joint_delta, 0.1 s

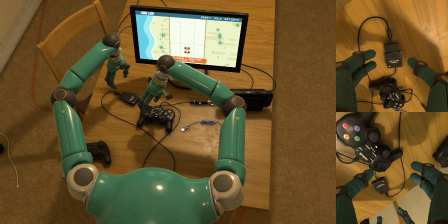R joints 117 36 -57 80 100 -90 -71, 523 74 875, -14 35 -93, -77 55 32, 66, tips 0 -42 145, 12 41 147, -12 41 146. L joints 125 56 -77 62 -84 99 -1, 650 227 870, -2 4 -100, 82 -57 -4, 56, tips 0 37 145, 12 -36 147, -12 -36 147. Torso joints 306. Base. Camera -332 -149 2097, 55 10 -83, 8 -99 -6

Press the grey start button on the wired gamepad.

R474523511539515506527501t500500500i500500500m500500500 L509497501489501511495501t500500500i500500500m500500500 B500500500
